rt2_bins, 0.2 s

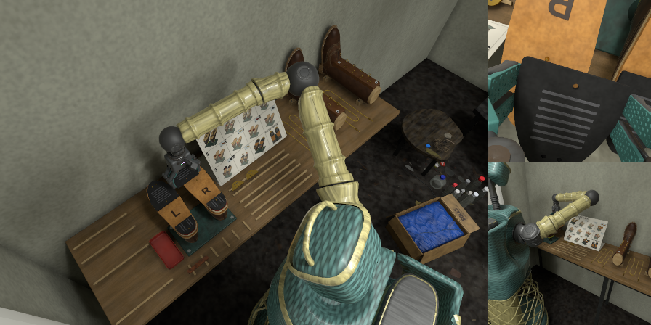R 691 -153 201, 1 2 -100, 30 95 2, 103. Base. Camera 125 256 1299, 30 -44 -84, -85 -53 -3

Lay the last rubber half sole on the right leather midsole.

0 118 111 118 128 128 128 40 128 128 128
